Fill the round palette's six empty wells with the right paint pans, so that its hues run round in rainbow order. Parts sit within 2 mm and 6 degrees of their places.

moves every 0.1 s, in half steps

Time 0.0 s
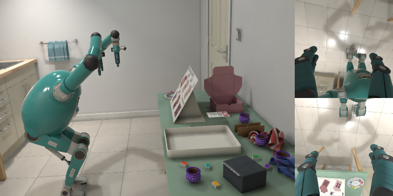C518 R414600722500600500489500599126t500425646i512574647m488574647e415573654 L435603808500600500511500401126t500575645i512426647m488426647e389580855

hold
R500498500 L500496500
R498490500e509502505 L498488500e496488499
R498478500e517498510 L498480500e494476499
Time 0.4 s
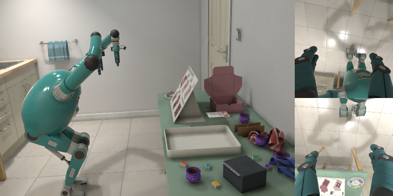C518 R413598722500600500489500599126t500425646i512574647m488574647e415573655 L435601808500600500511500401126t500575645i512426647m488426647e389579855

R498470500e513488510 L498472500e494468497
R498464500e509480509 L500464500e494462497
R500458500e503470508 L500456500500500498500e495456495
R500450500500500498500e497460506 L500448500e495454493
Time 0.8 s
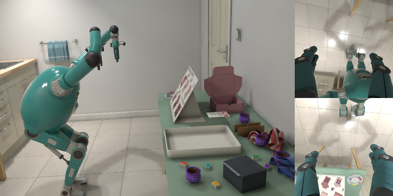C518 R413589722500600500489500599126t500425646i512574647m488574647e417568657 L435592808501600500511500401126t500575645i512426647m488426647e387570854

R500446500e491454505 L500446500e497454492
R500452500e490454503 L500452500e497456494
R500458500e492458501 L500458500e495458495
R500460500e492458501 L500458500e495458495
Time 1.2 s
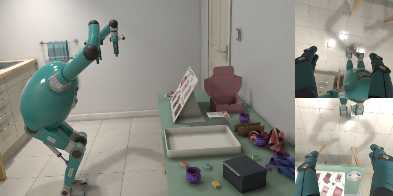C518 R413578722501600500489500599126t500425646i512574647m488574647e415558657 L435581808501600500511500401126t500575645i512426647m488426647e386561852

R500458500e492458501 L500458500e495458495
R500460500e492458499 L500460500e495460495
R500460500e492458501 L500460500e497460496
R500460500e492458499 L498460500e495460495
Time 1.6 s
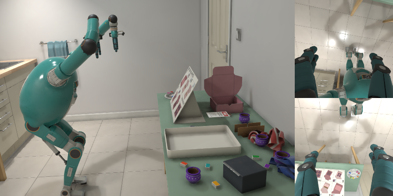C518 R413569722501600500489500599126t500425646i512574647m488574647e414549657 L435572808501600500511500401126t500575645i512426647m488426647e385551851

R500460500e492460499 L498460500e494460497
R498458500e494460501 L500458500e497460496
R498460500e492458501 L500458500e495458495
R500458500e492458501 L500458500500500498500e495458495
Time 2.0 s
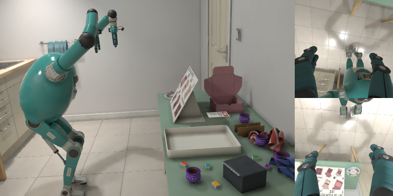C518 R413560722501600500489500599126t500425646i512574647m488574647e412540657 L434563808501600500511500401126t500575645i512426647m488426647e384542850

R500460500500500498500e492458501 L498458500e494460497
R498460500e492458499 L498458500e495458495
R498456500e490456501 L500456500e495456493
R498456500e490456501 L500456500e493456493
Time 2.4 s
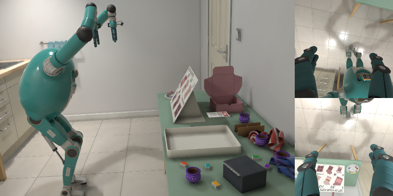C518 R412550722502600501489500599126t500425646i512574647m488574647e410531657 L434553808502600500511500401126t500575645i512426647m488426647e383533849

R498458500e488458498 L498458500e493458495
R500458500e486456500 L498458500e493458493
R500458500e484458500 L500458500e491458491
R500462500e484462500 L500464500e491460489
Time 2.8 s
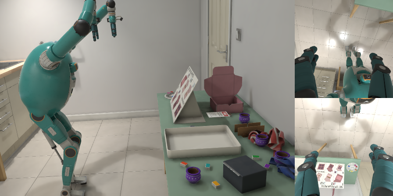C518 R412541722502600501489500599126t500425646i512574647m488574647e407521658 L434543808502600500511500401126t500575645i512426647m488426647e381523847

R502468500e484466500 L502470500e491464489
R504476501e480466497 L504478501e489464489
R506486501500500502500e480472497 L504488501500500502500e487472488
R508500501 L506502503
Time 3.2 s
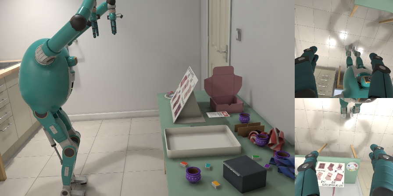C518 R413536722501600500489500599126t500425646i512574647m488574647e403514657 L434539808501600500511500401126t500575645i512426647m488426647e379516845

R506502501500500502500 L506504501
hold
hold
L496492499500500500500
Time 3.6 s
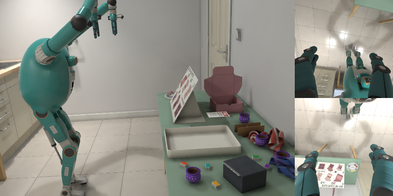C518 R414537722500600500489500599126t500425646i512574647m488574647e403514658 L435541808500600500511500401126t500575645i512426647m488426647e380516844

L496496499
E500513
hold
hold
